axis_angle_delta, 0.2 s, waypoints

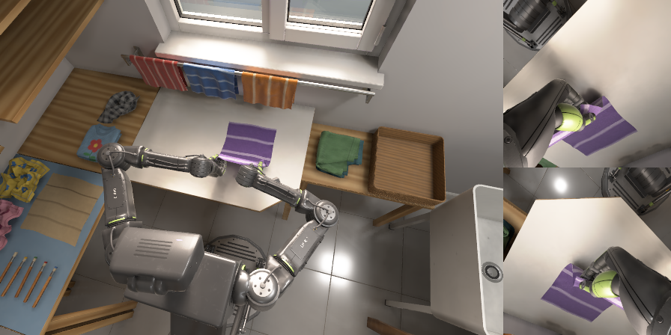R 497 -97 905, 89 1 -46, -46 1 -89, 0, tips 15 41 125, 20 52 126, 4 47 126, -12 47 121, -28 49 109. L 490 100 905, 88 0 -47, 47 0 88, 0, tips 17 -42 125, 16 -54 126, 5 -45 125, -13 -47 122, -27 -49 109. Base. Camera 95 -231 1887, 36 16 -92, 25 -97 -7

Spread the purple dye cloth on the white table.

right position: -2.2 0.1 -1.7; rotation: 0.00 1.00 0.00 3.6; gripper: 0.1; thumb: 0.3 2.5 -1.0; index: -0.1 -1.3 -0.6; middle: 0.1 -0.7 -0.4; ring: 0.0 0.0 0.0; little: 0.0 0.0 0.0
left position: -2.2 0.1 -1.6; rotation: 0.02 1.00 0.00 3.1; thumb: 0.0 -2.3 -1.0; index: 0.3 1.8 -0.7; middle: 0.0 0.5 -0.2; ring: 0.0 0.0 0.0; little: 0.0 0.0 0.0
base: 0.0 0.0 0.0
